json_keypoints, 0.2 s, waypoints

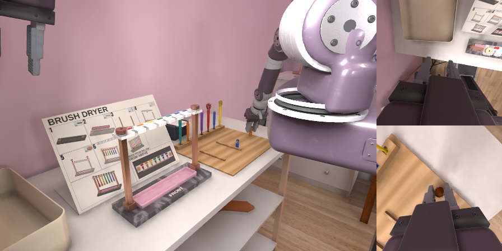R 409 -538 47, 30 -30 -91, -71 -71 0, 26. L 468 409 447, 24 12 -96, -16 -97 -16, 42. Base. Camera 18 573 486, 54 -77 -35, -82 -57 -1
{"right": {"points": [373.0, -502.0, 156.0, 425.1, -522.1, 47.3, 392.5, -554.5, 47.4]}, "left": {"points": [439.5, 394.8, 562.9, 463.2, 379.0, 442.3, 472.9, 439.5, 452.2]}, "base": [0.0, 0.0, 0.000]}

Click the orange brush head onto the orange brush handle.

{"right": {"points": [389.6, -481.5, 188.4, 433.0, -509.6, 79.7, 419.1, -523.9, 79.7]}, "left": {"points": [439.6, 395.0, 562.7, 463.1, 379.4, 442.0, 473.2, 439.8, 452.2]}}
